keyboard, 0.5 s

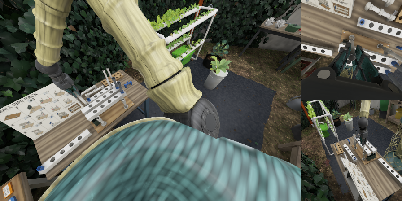R -530 559 435, 0 100 0, 70 0 71, 15. Base. Camera 853, 0 83 56, 100 0 0

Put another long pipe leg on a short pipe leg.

> f43 x15
